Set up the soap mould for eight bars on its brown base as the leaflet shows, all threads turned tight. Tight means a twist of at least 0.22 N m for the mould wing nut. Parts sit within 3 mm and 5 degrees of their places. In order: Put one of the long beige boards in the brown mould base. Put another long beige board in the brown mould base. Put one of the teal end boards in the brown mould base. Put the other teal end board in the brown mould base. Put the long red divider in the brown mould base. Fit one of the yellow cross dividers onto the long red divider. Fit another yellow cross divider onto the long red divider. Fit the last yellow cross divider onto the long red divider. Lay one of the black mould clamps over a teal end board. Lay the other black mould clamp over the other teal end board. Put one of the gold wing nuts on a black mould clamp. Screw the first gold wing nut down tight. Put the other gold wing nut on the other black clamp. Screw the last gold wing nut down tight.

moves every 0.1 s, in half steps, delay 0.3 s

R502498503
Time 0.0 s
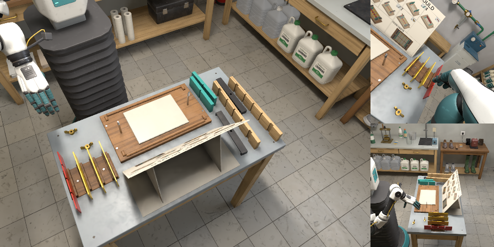C556 R387681401500600500556500417096t515488623i521606624m504606625r487607622l472604602e311681428

hold
Ri501500500r500489501l500498501
R503496501i502500500m501500500r500458494l502476507
Rm502500500r502436467l506446496
Rm502500500r503448447l507438468
Ri501500500r502476454l504461454
Rr501496475l502487462
Rr500500493l500501484
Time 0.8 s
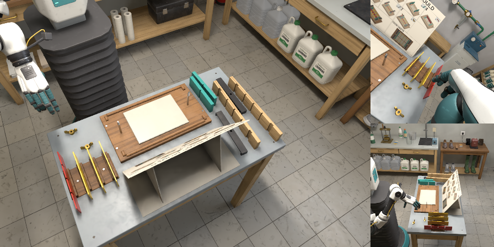C556 R387681401500600500556500417096t515488623i523605624m505606625r488565615l474579609e311681427

Rl501500495
Rr500500498 B500502500
Rl500500498 B502508501
Rl500500499 B504515503
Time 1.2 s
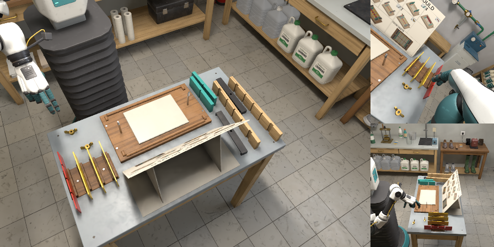C556 R387681401500600500556500417096t515488623i524605624m506606625r490540568l478539562e311681427

Rl500500499 B505523505
B506530506
B508538507
B510544509
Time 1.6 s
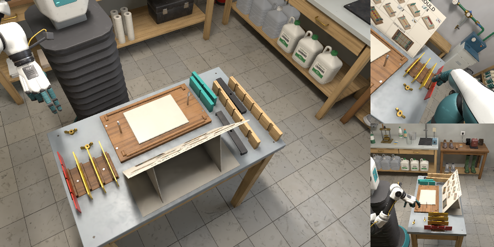C556 R389681402501600500556500417096t515488623i524605624m506606625r490540566l478539560e315681428

B511550510
B511555511
B512559511
B513564512
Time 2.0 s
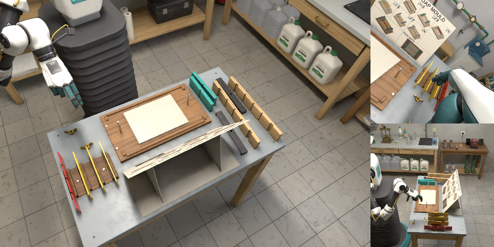C556 R407681409500600500558500419096t515488623i524605624m506606625r490540566l478539560e332682433

B514567513
B515569514
B515570514
B514570514
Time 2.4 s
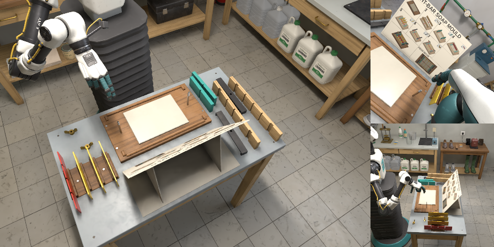C556 R434681419500600500561500421096t515488623i524605624m506606625r490540566l478539560e358681441

B515571514
B515569513
B514566513
B513564513
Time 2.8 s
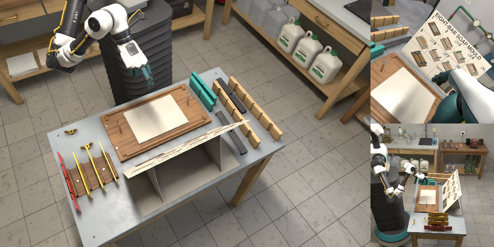C556 R467681434500600500564500423096t515488623i524605624m506606625r490540566l478539560e389681452

B512561512
B512556511
B511550510
B509544508
